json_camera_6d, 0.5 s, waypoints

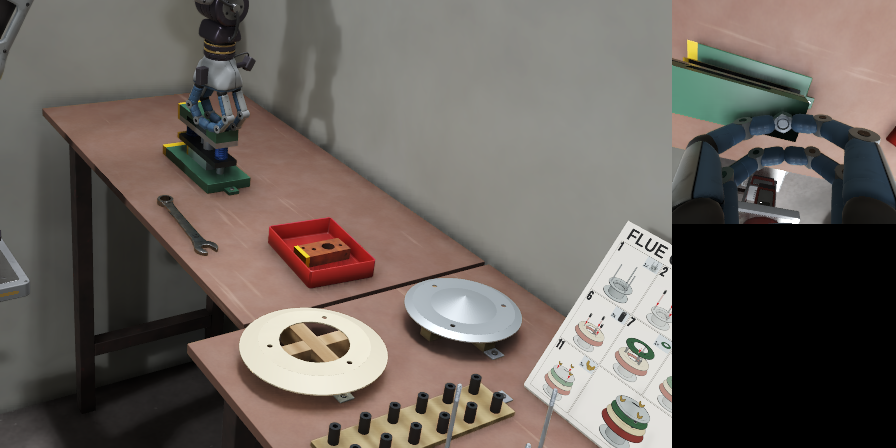R -235 -184 1791, -10 88 45, 77 36 -53, 14, tips 18 -15 131, 18 14 131, -18 7 128, -18 -7 128. Camera 1650, 10 -89 -45
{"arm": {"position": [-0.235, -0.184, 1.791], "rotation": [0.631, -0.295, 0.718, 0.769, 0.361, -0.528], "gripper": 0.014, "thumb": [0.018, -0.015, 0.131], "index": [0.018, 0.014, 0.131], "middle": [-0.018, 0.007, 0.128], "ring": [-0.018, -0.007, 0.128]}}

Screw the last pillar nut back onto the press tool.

{"arm": {"position": [-0.240, -0.193, 1.809], "rotation": [0.957, 0.212, -0.196, -0.269, 0.411, -0.871], "gripper": 0.000, "thumb": [0.018, -0.011, 0.128], "index": [0.018, 0.005, 0.126], "middle": [-0.018, 0.005, 0.127], "ring": [-0.018, -0.006, 0.128]}}
